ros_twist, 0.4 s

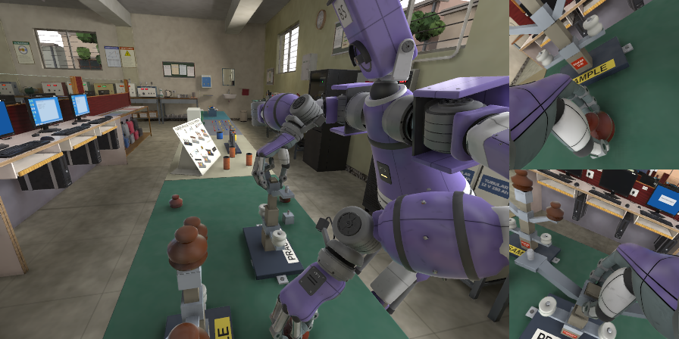R 425 47 212, 2 26 -96, 100 0 2, 24, tips 15 26 124, 24 65 125, 6 65 125, -10 43 56. L 445 304 27, 0 0 -100, -97 -26 0, 46, tips 15 -15 124, 24 -76 125, 6 -77 125, -10 -40 66. Base. Camera 596 591 456, -20 -92 -34, -98 21 2

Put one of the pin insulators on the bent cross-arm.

right_twist: {linear: {x: 0.001, y: 0.000, z: -0.098}, angular: {x: 0.00, y: 0.00, z: 0.00}}
right_gripper: {position: 0.009}
right_thumb: {thumb_x: 0.000, thumb_y: 0.000, thumb_z: 0.000}
right_index: {index_x: 0.000, index_y: 0.000, index_z: 0.000}
right_middle: {middle_x: 0.000, middle_y: 0.000, middle_z: 0.000}
right_ring: {ring_x: 0.000, ring_y: 0.000, ring_z: 0.000}
left_twist: {linear: {x: 0.000, y: 0.000, z: 0.000}, angular: {x: 0.00, y: 0.00, z: 0.00}}
left_gripper: {position: 0.029}
left_thumb: {thumb_x: 0.002, thumb_y: -0.034, thumb_z: -0.007}
left_index: {index_x: -0.002, index_y: 0.010, index_z: -0.002}
left_middle: {middle_x: 0.000, middle_y: 0.011, middle_z: -0.004}
left_ring: {ring_x: 0.000, ring_y: 0.000, ring_z: -0.008}
cmd_vel: {linear: {x: 0.000, y: 0.000}, angular: {z: 0.000}}
